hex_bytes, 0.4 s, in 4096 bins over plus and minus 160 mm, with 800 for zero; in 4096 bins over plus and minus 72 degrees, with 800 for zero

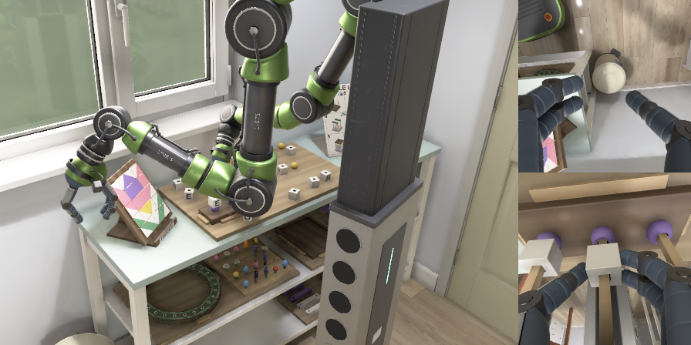R -64 966 1600, 24 93 -30, 78 0 62, 27, tips 0 -22 145, 12 21 146, -12 22 146. L -371 737 1078, 0 100 0, -88 0 -47, 43, tips 0 31 145, 12 -30 146, -12 -30 146. Base. Camera 1075, 2 49 87, 100 -3 0

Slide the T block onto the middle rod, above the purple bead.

83C806897800800800E80800800800800800800800800800800800800800800800A7C800800800800800800800800800800800800
